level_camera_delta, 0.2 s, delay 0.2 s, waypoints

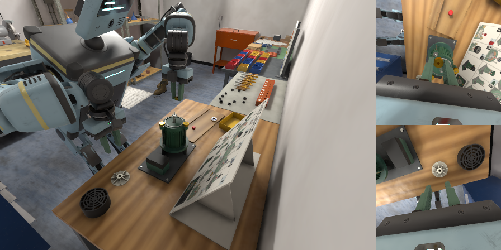R -234 414 447, 1 100 1, -53 1 -85, 32. L -31 337 667, -1 100 -2, 87 0 -50, 22. Base. Camera 579, 2 58 81, 100 -4 0

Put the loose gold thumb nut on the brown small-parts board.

R562436553500522501500 L581497564500522499493 B500500500
